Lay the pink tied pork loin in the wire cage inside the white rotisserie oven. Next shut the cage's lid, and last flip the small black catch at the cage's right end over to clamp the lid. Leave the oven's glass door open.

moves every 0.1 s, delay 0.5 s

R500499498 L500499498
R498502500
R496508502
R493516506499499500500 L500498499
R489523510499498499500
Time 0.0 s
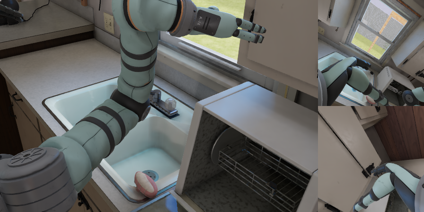C531 R537546404554528579579516440081t513490603i518589604m503590605e484597414 L399563466584527453455485412081t513510603i518411604m503411605e303600445

R486531514499498499500
R483538517498497500500e482547495
R481542518498497500500e481553489
R480544518498497500500e479555484
R480544518498497500500
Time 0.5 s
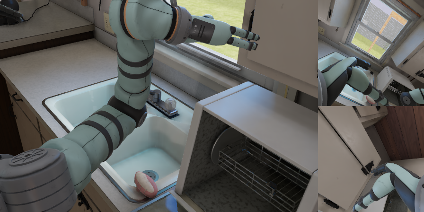C531 R533553407553528580580515441081t513490603i518589604m503590605e480605414 L399563466584527453455485412081t513510603i518411604m503411605e303600445

R481544519498497500500
R481544519498497499500e481550467
R481544519499497499500e484547462
R481544519499497500500e491541459
R481544519498496500500e496535457
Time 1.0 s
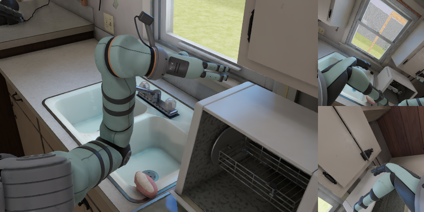C531 R523577418550530581582512445081t513490603i518589604m503590605e469633407 L399563466584527453455485412081t513510603i518411604m503411605e303600445

R481544518497496500500e495530457
R482545518497495499500e494525459
R482545516497494499500e496521459
R482546514495493498500e500518459
R483546511494490497500e505514458
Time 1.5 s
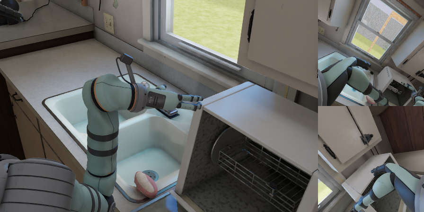C531 R512602429547532583585509449081t513490603i518589604m503590605e462658386 L399563466584527453455485412081t513510603i518411604m503411605e303600445

R484547508492488497500e510511457
R487543504491486497500e515507460
R490537500491485496500e519503462
R493532497490485496500e518501465
R494527494490485496500e518498468
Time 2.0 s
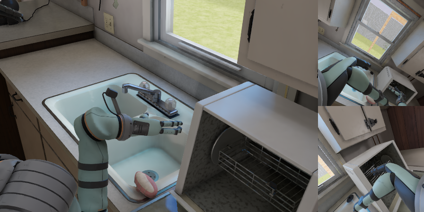C531 R501628438538536585591501459081t513490603i518589604m503590605e461669362 L399563466584527453455485412081t513510603i518411604m503411605e303600445

R495523492491485495500
R497520491491485495500
R498518490490485496500
R498517489490485496500
R498516489491486496500
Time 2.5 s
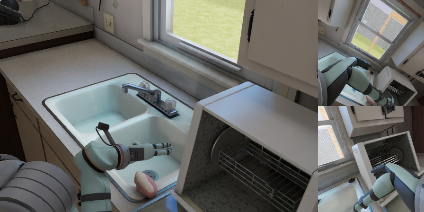C531 R495647438520548585598490482081t513490603i518589604m503590605e468671346 L399563466584527453455485412081t513510603i518411604m503411605e303600445

R499516489491486495500e530482479
R498516489490485495500e532479481
R498517489490485496500e529478483
R498516490491486496500e526477486
R498516490491486496500
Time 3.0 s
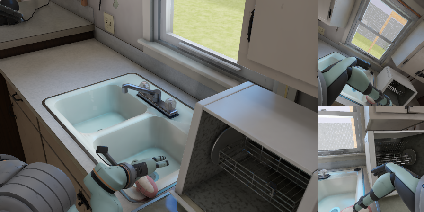C531 R492660433501563578597480515081t513490603i518589604m503590605e484665327 L399563466584527453455485412081t513510603i518411604m503411605e303600445

R498512492493489497500
R499508494495492498500
R499504496497495499500
hold
hold
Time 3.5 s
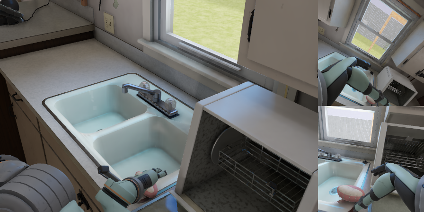C531 R491671427487576563586477545081t513490603i518589604m503590605e499653318 L400563466584527453455485412081t513510603i518411604m503411605e303600445

hold
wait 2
R499498498
hold
R499498499
hold
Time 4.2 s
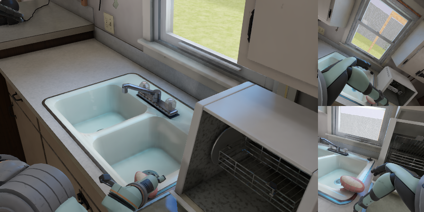C531 R490674425484580558582478553081t513490603i518589604m503590605e503649317 L399563466584527453455485412081t513510603i518411604m503411605e303600445

hold
R500502504t500503501i500497501m500497500
R500506510t500509501i500491501m500491500
R501511517500501499500t500505501i500496501m500498500
R501515523t500520503i500488502m500492500
R500518527500501500500t500503500i500498500m500497500e495512527
R501519528500501500500t500501499i500497499m500495500e495510528
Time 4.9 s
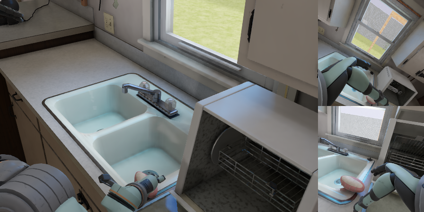C531 R490674426484580558582478552081t513490603i518589604m503590605e502650318 L400563466584527453455485412081t513510603i518411604m503411605e303600445

R501518524t500506500i500497500m500497500e494509524
R500516519t501528498i499483500m500490500e494507519
R500515514t500497500i500501500m500499500e494506515
R500513510t500490499m500502500e495504512
R500511508t500482499e496503510
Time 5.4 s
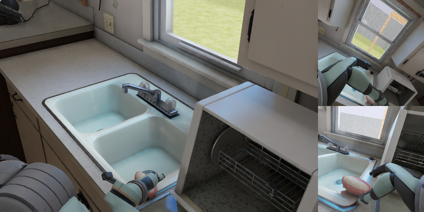C531 R491682438485580558583478551063t513503606i518578606m503581605e499656330 L400563466584527453455485412081t513510603i518411604m503411605e303600445

R500508506e497503508
R500504503t500497499e499501504
hold
hold
hold
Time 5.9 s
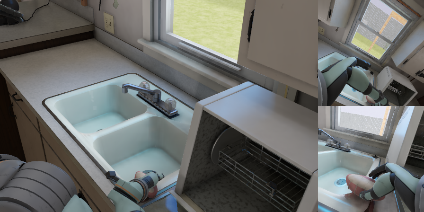C531 R491692447486580558583478551060t513505606i518576606m503578605e496659338 L399563466584527453455485412081t513510603i518411604m503411605e303600445

Rt500503500i500499500m500497500
Rt500509500i500493500m500492500
Rt500513500i500490500m500488500
Rt500512500i500490500m500488500
Rt500507500i500490500m500489500
R500498499t500497500i500502500m500498500
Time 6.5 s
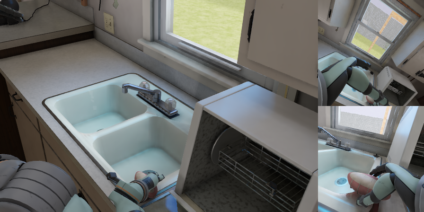C531 R491694449486580558583478551066t513500604i518578606m503579605e496659339 L399563466584527453455485412081t513510603i518411604m503411605e303600445

Rt500505499i500499499
Rt500512499i500496499m500500499
R500498499t501517498i500492499m500497499
R499492499t501514499
R497485499t501514498i499490499m500493498
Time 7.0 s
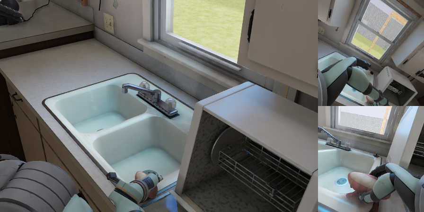C531 R491693449486580558583478551046t513508605i518568606m503566606e496659339 L399563466584527453455485412081t513510603i518411604m503411605e303600445

R496478499
R497471497500501499500m500493499
R501467492501501499500t501514498i500491499e507495497
R506465486501502498500e510492491
R514467477501503497500e511490483
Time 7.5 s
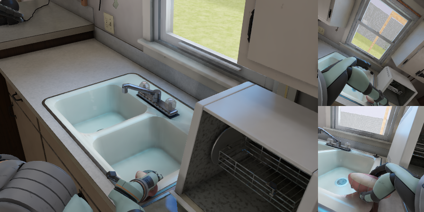C531 R491691449486580558583478551043t513512604i518569605m503567605e496659339 L400563466584527453455485412081t513510603i518411604m503411605e303600445

R521469471502503497500e513486474
R524470468502503497500e514483470
R525470467502504496500e513480469
R526471468502504496500e512478469
R527472470502504496500e512475469
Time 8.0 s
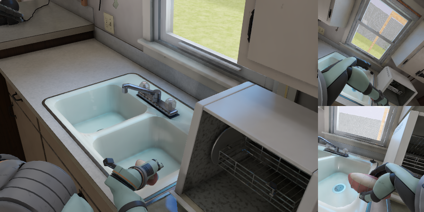C531 R493674443490580559584475548043t512511604i518567605m503566605e500656334 L399563466584527453455485412081t513510603i518411604m503411605e303600445

R531475472502504495500e511473470
R535477475502504495500e509472471
R538480478502504496500e507472474
R541482481502504496500e505474478
R542485484503504495500e503478482
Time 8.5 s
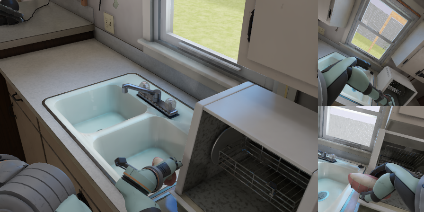C531 R508659426499578563585468542043t512511604i518567605m503566605e507644317 L400563466584527453455485412081t513510603i518411604m503411605e303600445

R541487486502504495500
R536489488502504496500
R528491490502503497500
R520493493501502498500
R512494495
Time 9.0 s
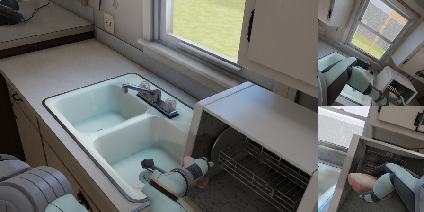C531 R530649415509575566584459535043t512511604i518567605m503566605e511629304 L400563466584527453455485412081t513510603i518411604m503411605e303600445

R505496497500501499500
hold
hold
hold
hold
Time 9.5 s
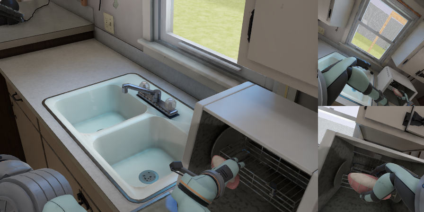C531 R545645411515573566584455531043t512511604i518567605m503566605e512624301 L400563466584527453455485412081t513510603i518411604m503411605e303600445

hold
hold
R498497499
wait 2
R503498502500501500500
R509498505500503500500e506499509
R516497510500504501500e509499515
R522498514500506502500e511501521
R527498518500508502500e512503527
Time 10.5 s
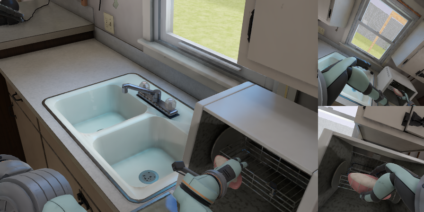C531 R545645411516573566584455530043t512511604i518567605m503566605e512624301 L400563466584527453455485412081t513510603i518411604m503411605e303600445

R530497520500508502500e512504530
R531497520500508502500e511503532
R530499519500508502500e509504533
R527502518499507504500e507503531
R523508515499505505500e505503527
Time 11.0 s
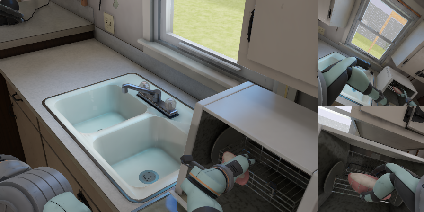C531 R552645416519573565586456525043t512511604i518567605m503566605e515625307 L400563466584527453455485412081t513510603i518411604m503411605e303600445

R517513511499502506500
R512516508499501507500
R509516506499500507500
R508516505500499507500
R507515504500499506500
